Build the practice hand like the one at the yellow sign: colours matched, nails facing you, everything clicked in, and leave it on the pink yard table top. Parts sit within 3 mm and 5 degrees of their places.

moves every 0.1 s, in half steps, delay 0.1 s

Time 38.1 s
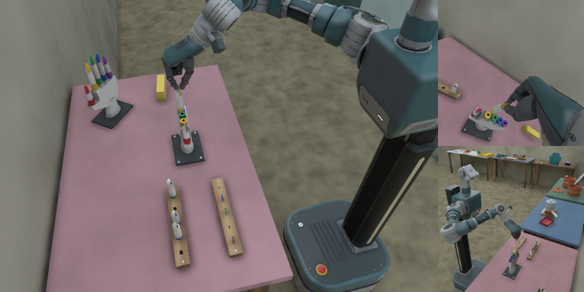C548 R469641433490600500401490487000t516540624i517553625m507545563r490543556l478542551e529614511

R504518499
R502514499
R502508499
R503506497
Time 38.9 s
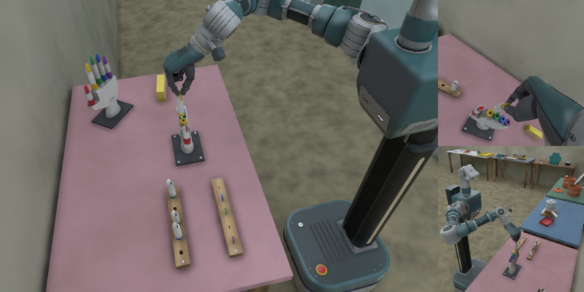C548 R469645433490600500401490487000t516540624i517553625m507545563r490543556l478542551e529617512

hold
hold
Rt501512496
hold
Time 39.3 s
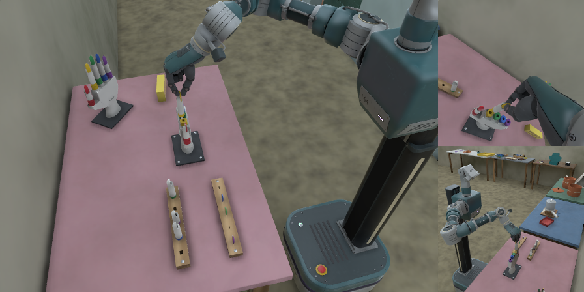C548 R469646433490600500401490487000t516540624i517553625m507545563r490543556l478542551e529617512

hold
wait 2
R504500499
R506506498502500496500
R505510496
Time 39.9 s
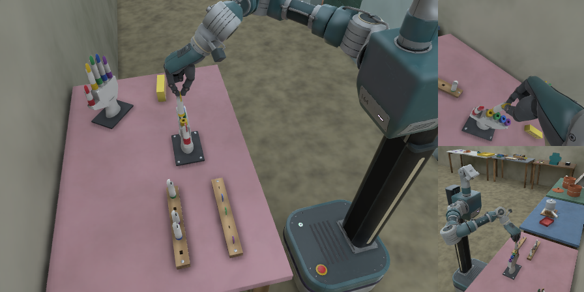C548 R469646433490600500401491487000t515540624i517553625m507545563r490543556l478542551e529617512

R503510495502500496500
R503510497
R503510500
R503512500
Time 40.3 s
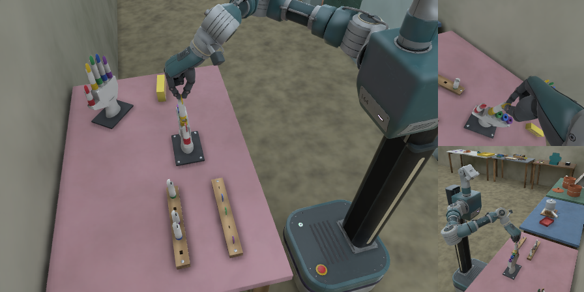C548 R469649433493600501401493487000t515540624i517553625m507545563r490543556l478542551e529618511

R502510499
R503512497
R503512497
R504512499
